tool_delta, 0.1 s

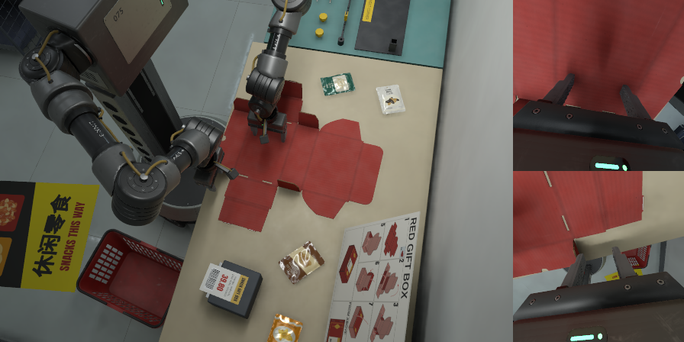R -233 1215 504, 1 100 -1, -30 0 -95, 49. L -75 1273 675, 0 100 0, -95 0 30, 84. Base. Camera 1288, -8 91 40, 100 9 0

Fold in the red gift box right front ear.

R502472499500500500501 L500499510500500500501 B500500500
